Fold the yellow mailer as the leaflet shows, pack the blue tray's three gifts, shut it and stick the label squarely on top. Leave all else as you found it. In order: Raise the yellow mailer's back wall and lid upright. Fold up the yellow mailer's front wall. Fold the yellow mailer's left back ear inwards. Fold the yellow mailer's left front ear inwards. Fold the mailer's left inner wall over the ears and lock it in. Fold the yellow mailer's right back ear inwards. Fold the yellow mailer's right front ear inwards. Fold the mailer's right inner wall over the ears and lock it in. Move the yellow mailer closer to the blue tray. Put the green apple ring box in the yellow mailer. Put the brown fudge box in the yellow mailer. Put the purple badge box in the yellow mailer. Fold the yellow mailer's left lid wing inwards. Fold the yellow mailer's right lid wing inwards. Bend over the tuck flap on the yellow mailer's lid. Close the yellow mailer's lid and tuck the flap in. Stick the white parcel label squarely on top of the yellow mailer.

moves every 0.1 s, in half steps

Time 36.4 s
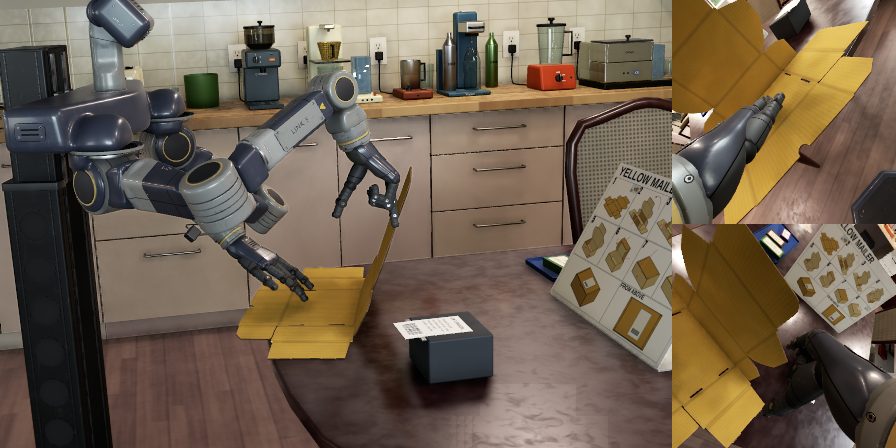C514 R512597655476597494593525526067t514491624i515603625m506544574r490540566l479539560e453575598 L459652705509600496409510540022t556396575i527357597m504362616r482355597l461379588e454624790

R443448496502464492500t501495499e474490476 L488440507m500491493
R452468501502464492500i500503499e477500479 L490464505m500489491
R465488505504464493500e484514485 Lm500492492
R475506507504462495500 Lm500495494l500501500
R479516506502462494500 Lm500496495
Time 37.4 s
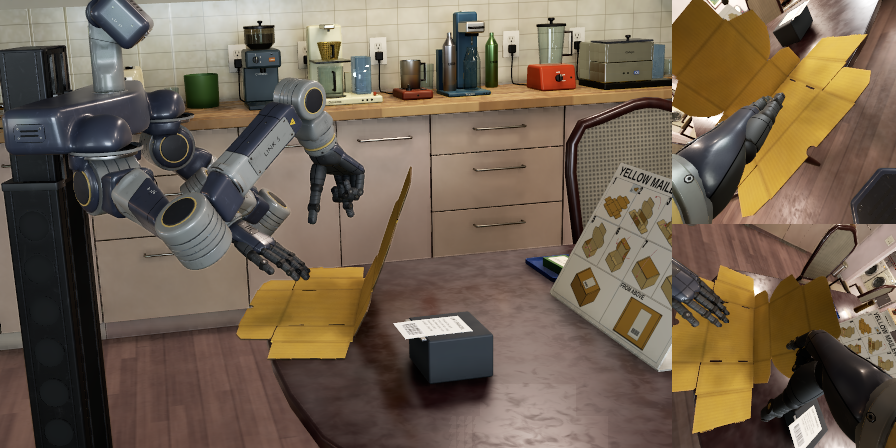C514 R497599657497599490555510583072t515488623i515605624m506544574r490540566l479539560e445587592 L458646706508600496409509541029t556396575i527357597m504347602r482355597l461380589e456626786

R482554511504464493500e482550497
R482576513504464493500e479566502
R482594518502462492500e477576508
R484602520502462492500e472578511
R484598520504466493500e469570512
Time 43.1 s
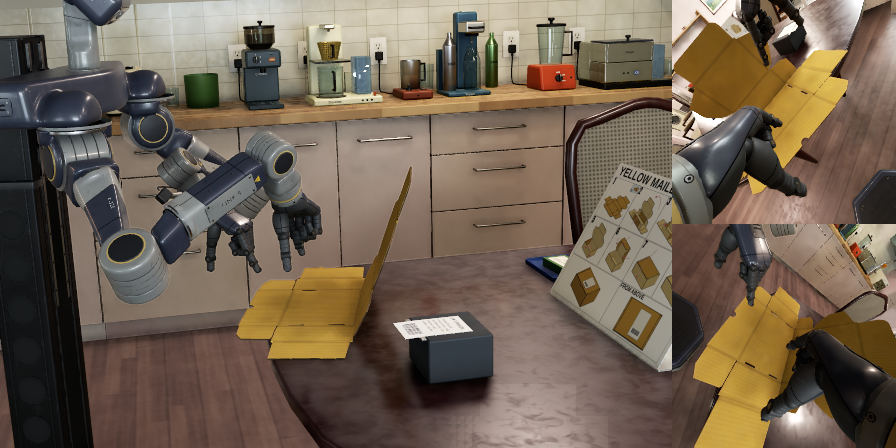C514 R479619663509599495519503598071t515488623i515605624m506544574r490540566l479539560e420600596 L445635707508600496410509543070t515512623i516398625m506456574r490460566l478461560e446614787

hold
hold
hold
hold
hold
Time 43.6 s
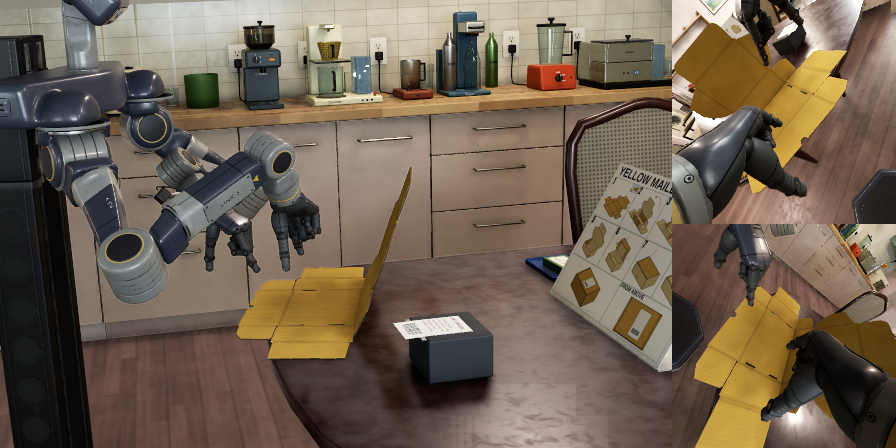C514 R479619663509599495519503598071t515488623i515605624m506544574r490540566l479539560e419601596 L445635707508600496410508543070t515512623i516398625m506456574r490460566l478461560e446614787

hold
hold
hold
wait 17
R519540508500496500500 L503508490499498498500t500489502i499505501
R540582514500492500500 L508516479497498495500t500484500i499512500
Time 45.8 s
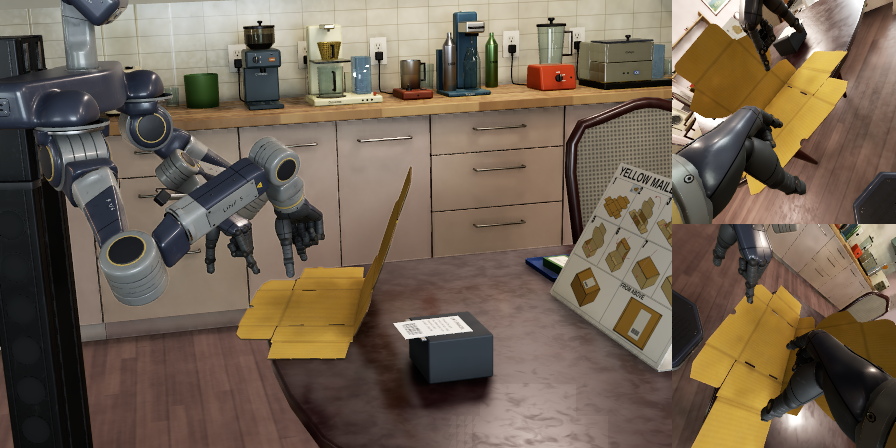C514 R482625664509599495517503599071t515488623i515605624m506544574r490540566l479539560e420602597 L446636705509600496410510542062t515506624i515403626m506456574r490460566l478461560e446615787

R547600516500490500500 L511520476497498495500t500484496
R546596515499490498500e514526529 L511520476498496493500t500487489i500506497
R534586512499492498500e510520524 L511518476498496493500t501488484i500509486
R519574508e505520520 L509518478497496495500t500495491i501511483
R507562504500498500500 L509518478497496495500t500494493i501509486
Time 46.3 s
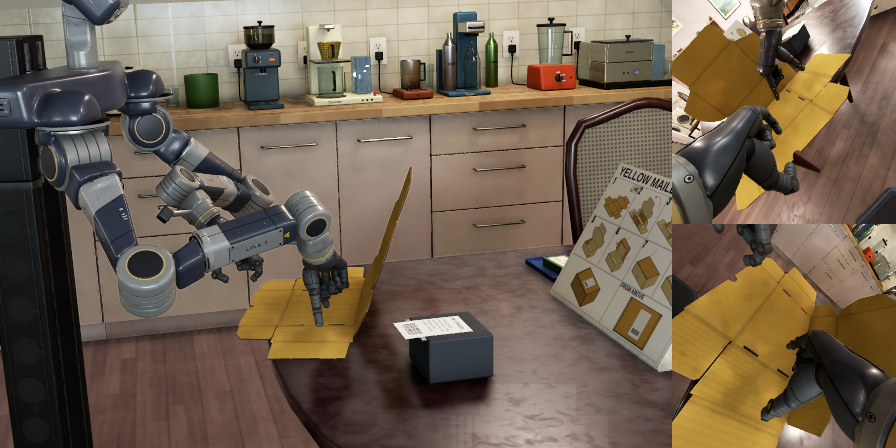C514 R491649667510599495510504599071t515488623i515605624m506544574r490540566l479539560e422609604 L449642698514599494409515539032t516486609i516422610m506456574r490460566l478461560e447617782

R501552502 L509520476498498493500t500492497i500503503m500500499r500500499l500499499
R499538502 L511520476498498493500t500498498i500499500m500500501r501500500
R498528499 L511518476497496495500t500495499i501506495m500500499r500500499
R498528499 L513518477497496495500t501489498i503514490m500500497r500500497l501500497
L515520477497496495500t500501500i500499499m500500501r500500501l501500500
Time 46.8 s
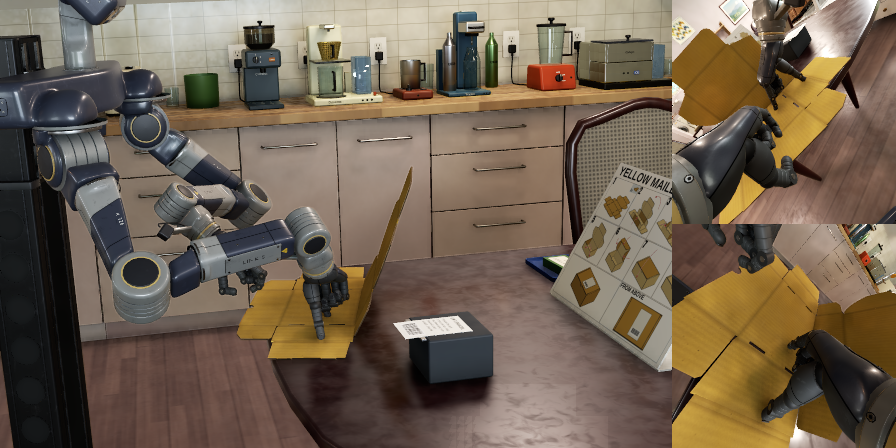C514 R491653667511599498509501600073t514487623i514606623m506544574r490540566l479539560e421613606 L452647691520598493409521536016t516475606i518432605m506456572r490460564l479461558e447619777

Ri502499501 L517520478497496495500i499494502m500500502r500500501
L512518479497498495500m500500502r500500502
L508510488497498495500t500503500
Ri503498501 L503504497e506498495
R499526502493500502500t501501500
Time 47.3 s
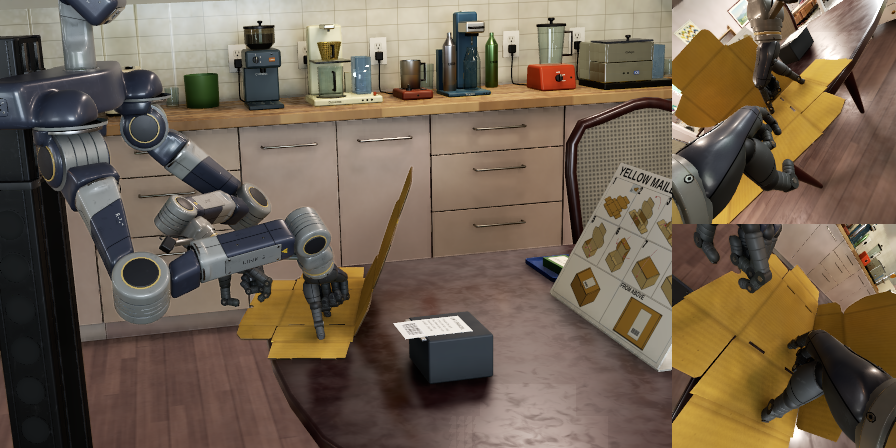C514 R491653667511599499509500600073t515487623i514607623m506544574r490540566l479539560e421613606 L455650688523597492409525534027t516482607i516424608m506456574r490460566l479461559e447620774

hold
Rt501502501
Rt502502501i503497501
Rt501503501 L503500503
L505500504
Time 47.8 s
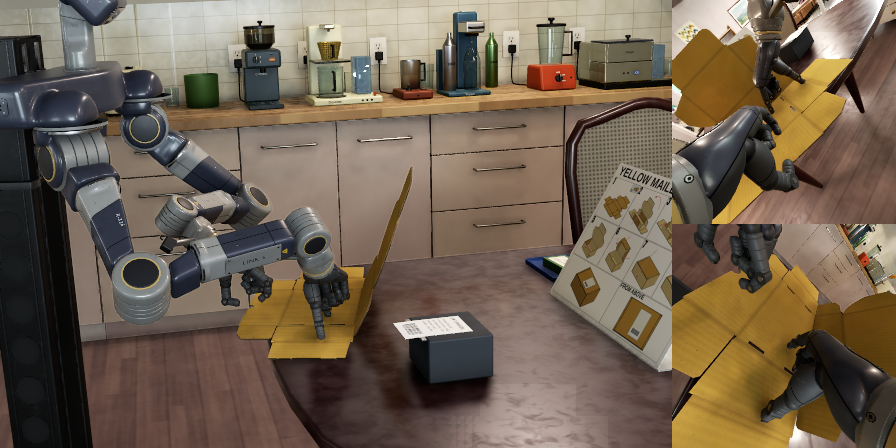C514 R492653667512599499509500600074t515487623i515607623m506544574r490540566l479539560e420613606 L455650688523597492409525534027t516482607i516424608m506456574r490460566l479461559e447620774

Rt501503501i503497502
Ri503496502
Rt501504501
hold
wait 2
Rt501505501i503495501
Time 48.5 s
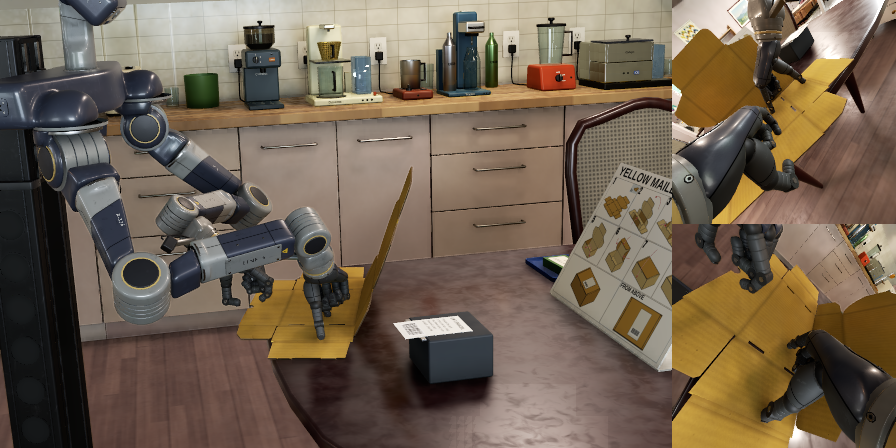C514 R492653667511599499510500600074t515486622i515606623m506544574r490540566l479539560e421613606 L455650688523597492409525534027t516482607i516424608m506456574r490460566l479461559e447620774

hold
hold
Rt501506501i503493503
Ri503490504
Rt501505501i503487504
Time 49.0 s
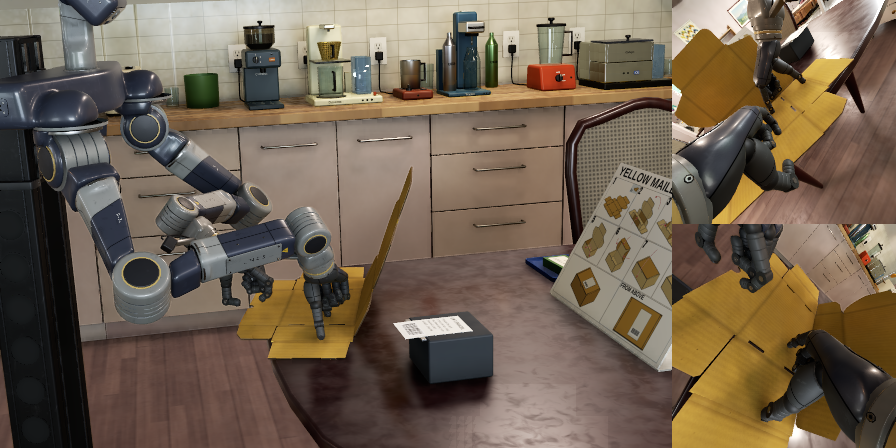C514 R492653667511599498510501600073t516487622i515608623m506544574r490540566l479539560e421613606 L455650688523597492409525534027t516482607i516424608m506456574r490460566l479461559e447620774

Ri503486504
Ri503485504
Rt500505501i503485504
L501504502499500498500
Rt500506501 L501520502495500488500
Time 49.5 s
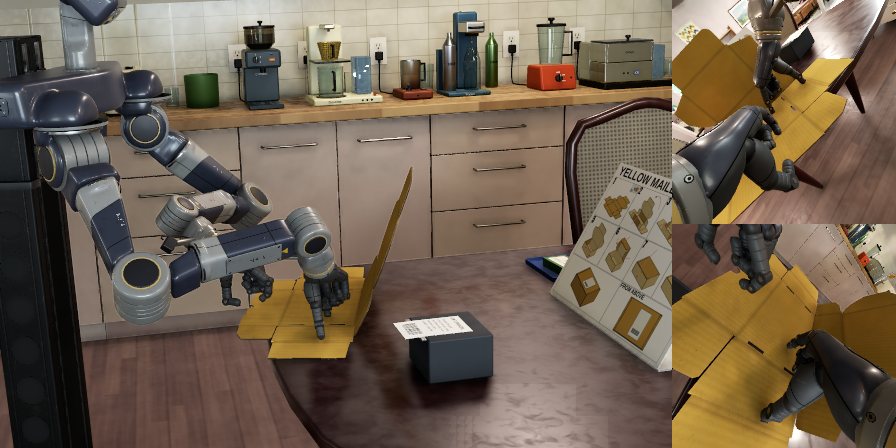C514 R492653667511599499510500600074t515486622i515606623m506544574r490540566l479539560e421613606 L455650688524597491409526533027t516482607i516424608m506456574r490460566l479461559e447620774

L501534502492500479500
L501536502492500477500
L508528502493500481500
L519516499
L525504499
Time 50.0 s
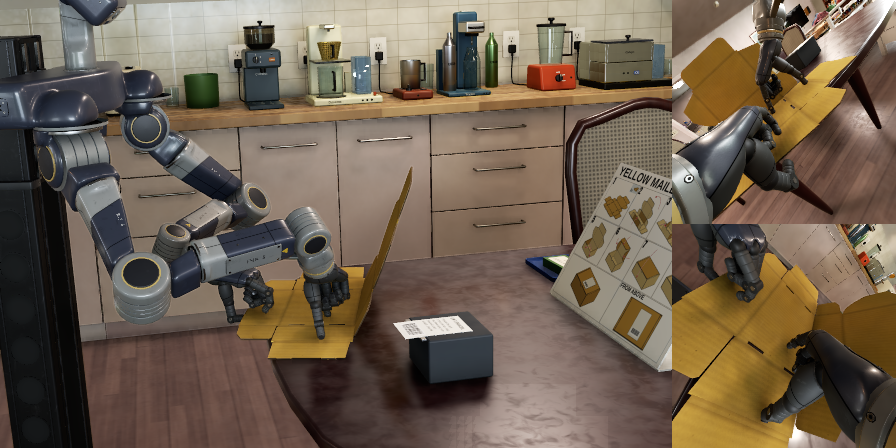C514 R492653667511599499510500600073t515487622i515606623m506544574r490540566l479539560e421613606 L458657688540591485415542531027t516482607i516424608m506456574r490460566l479461559e446620776

L521492500
Rt500506501 L515480500501500504500
Ri502485504 L511472499502500507500e511488499
L511466499504500509500
L515460498505500512500
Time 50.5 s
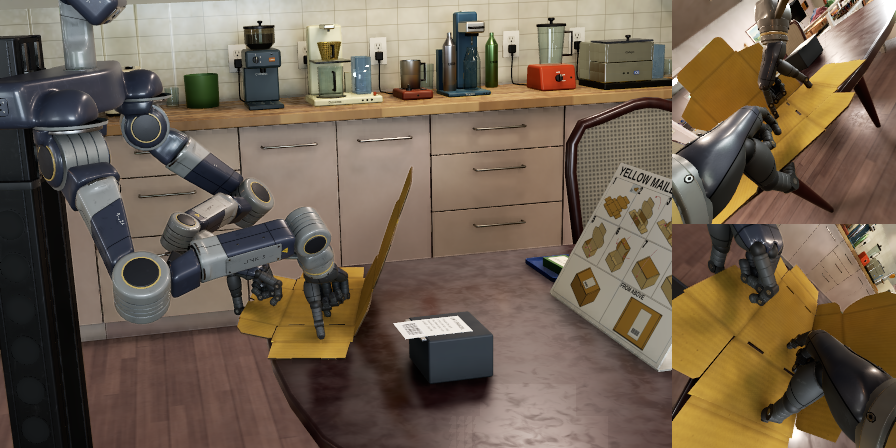C514 R492653667511599499510500600073t515487622i515606623m506544574r490540566l479539560e421613606 L461652688535593487413537532029t516484607i516424608m506456574r490460566l479461559e448617777

Rt500505501 L523456498504500514500
L530456498505500512500
L536458498504500509500
Ri503486504 L542460498t499498498e521478500
L547466497501500504500e521476500
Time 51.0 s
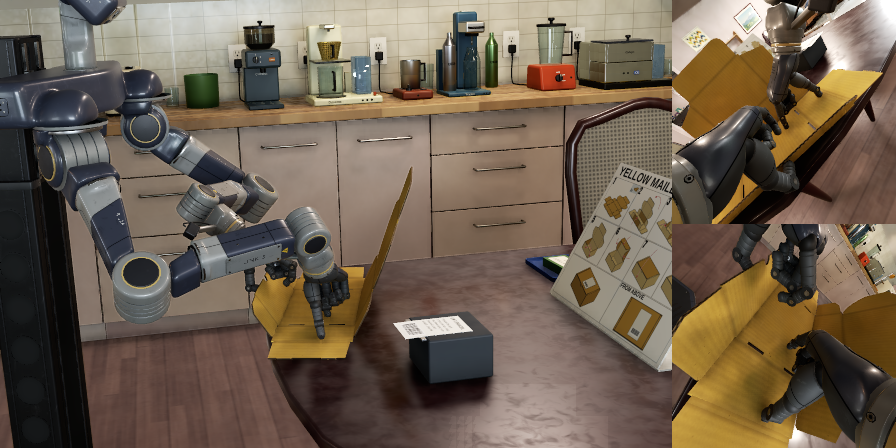C514 R492653667512599499510500600072t515487622i515605624m506544574r490540566l479539560e421613606 L469642687527596490410529533029t517484607i516424608m506456574r490460566l479461559e452614776

L550474500501498504500t499497498e516480501
L553482503501496504500e510484501
L557494506502492507500e510486501
L557506506504492509500
L555518505504496509500
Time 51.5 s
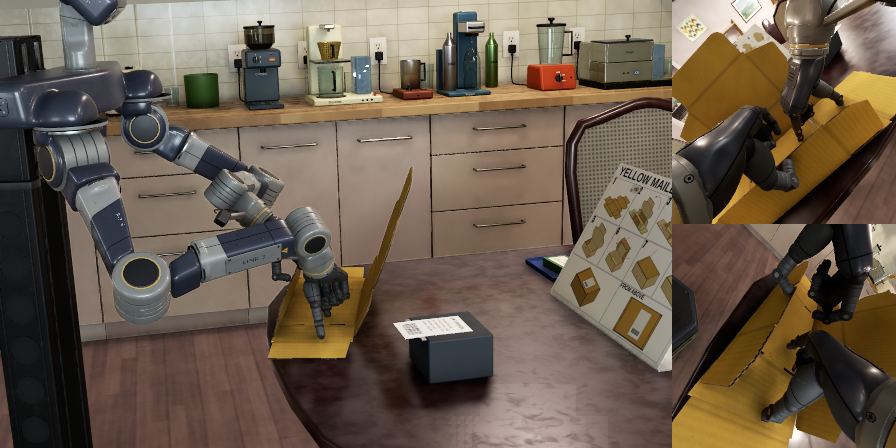C514 R492653667512599499510500600072t515487622i515605624m506544574r490540566l479539560e421613606 L482638687522597493407523530027t517482606i516424608m506456574r490460566l479461559e455610776

L551528504504498509500t498499499
L544536505502500509500
L535538502502500507500t498500499
L522528502
L515522504501500502500
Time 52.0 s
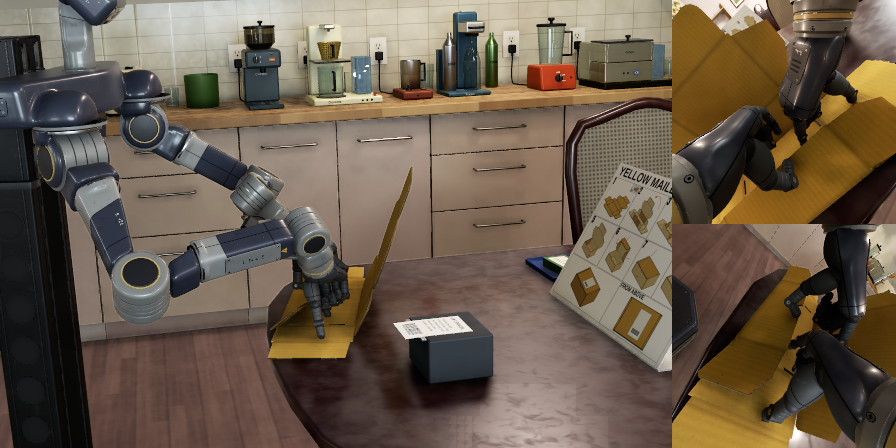C514 R491653667512599499510500600072t514487622i514605624m506544574r490540566l479539560e421613606 L491644687515599495406516530027t516482606i516424608m506456574r490460566l479461559e455609776

Ri504486504 L515524504t499500500
Rt502505501 L515524504
L515524504t499501500e499500502
L513522504
L513524504
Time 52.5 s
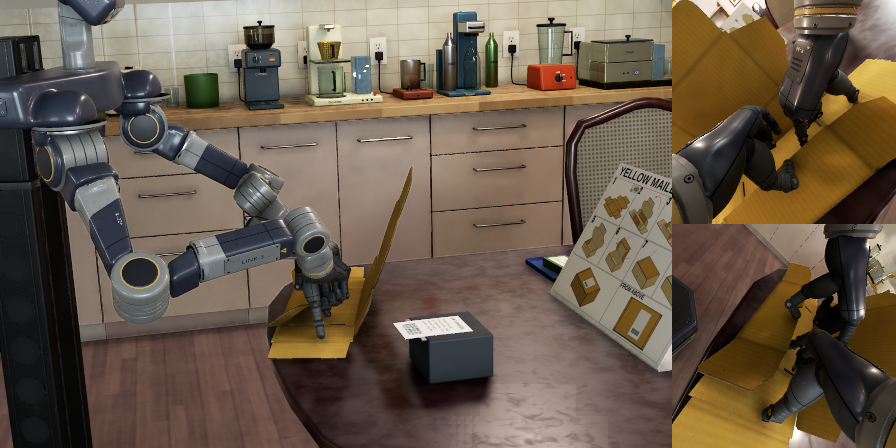C514 R491653667512599499510500600072t514487622i514605624m506544574r490540566l479539560e421613606 L492645687514599495406515530028t516483606i516424608m506456574r490460566l479461559e455609776

Rt503504501i505486504 L513526504
L515528504502498501500
L515530504t498500500
L517532505
L517534505
